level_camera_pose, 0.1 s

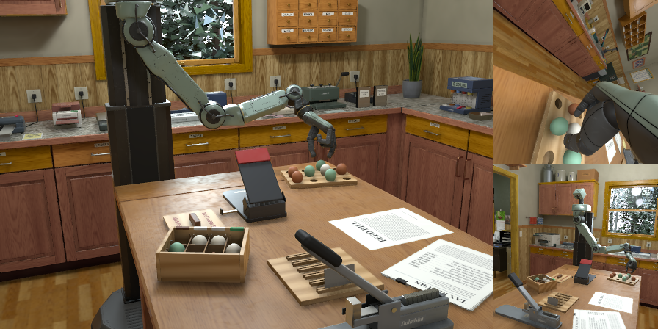R 283 488 1846, -10 91 -41, 96 -2 -29, 26, tips 19 25 149, 19 87 150, 8 52 90, -14 49 79. Base. Camera 574, -1 27 96, 100 2 0
R571622711490591459596498471026t500500500i500500500m500500500r500500500 B500500500

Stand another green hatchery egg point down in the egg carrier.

R571625712490591459596498471026
